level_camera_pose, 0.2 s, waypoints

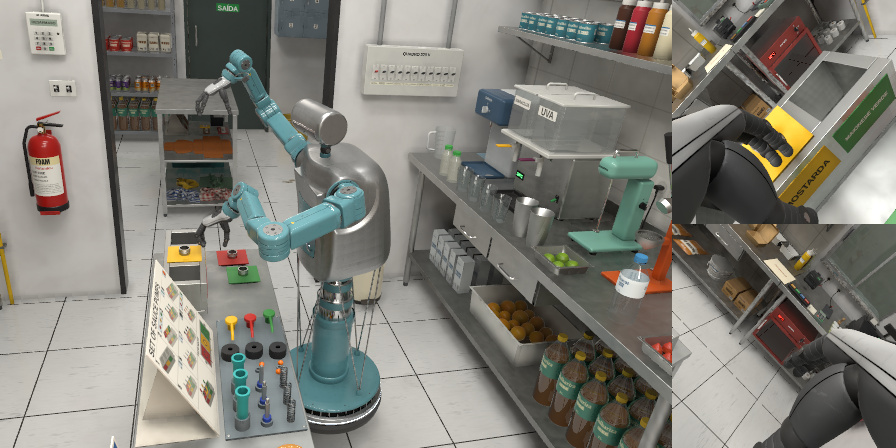R -430 552 2129, 0 100 0, -94 0 -34, 96, tips 15 -12 123, 21 106 124, 4 106 125. L -352 895 1697, -1 100 3, 100 0 5, 56, tips 15 -11 124, 24 -83 126, 6 -82 125. Base. Camera 1039, 3 42 91, 100 -8 0
R393638782500600500406500466096t500500500i500500500m500500500 L412724674499600503600500505056t500500500i500500500m500500500 B500500500

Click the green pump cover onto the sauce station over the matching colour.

L432736681500600501599499517057 B500499500
